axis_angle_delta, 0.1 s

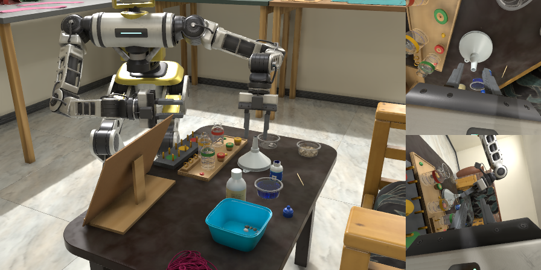R 423 205 161, -3 100 0, 0 0 100, 30. L 460 436 98, 31 -5 -95, 15 99 -1, 44. Base. Camera 1608 360 586, -92 -7 -39, -7 100 -1

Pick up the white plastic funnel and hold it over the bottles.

right position: 0.0 0.0 0.0
left position: 0.0 0.0 -2.1; gripper: 4.0
base: 0.0 0.0 0.0
